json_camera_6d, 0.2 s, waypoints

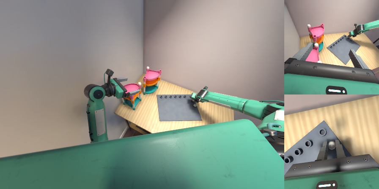R 514 46 931, 21 19 96, 88 39 -27, 23. L -66 -55 564, 70 -23 68, 63 64 -43, 110. Base. Camera 1651, 0 -56 -83
{"right": {"position": [0.514, 0.046, 0.931], "rotation": [0.421, -0.903, 0.089, 0.883, 0.385, -0.269], "gripper": 0.023}, "left": {"position": [-0.066, -0.055, 0.564], "rotation": [0.340, -0.732, -0.591, 0.631, 0.643, -0.433], "gripper": 0.110}, "base": [0.000, 0.000, 0.000]}

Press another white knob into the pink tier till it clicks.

{"right": {"position": [0.513, 0.034, 0.913], "rotation": [0.417, -0.904, 0.095, 0.886, 0.381, -0.265], "gripper": 0.000}, "left": {"position": [-0.065, -0.055, 0.563], "rotation": [0.339, -0.731, -0.592, 0.631, 0.644, -0.433], "gripper": 0.110}, "base": [0.000, -0.001, 0.001]}
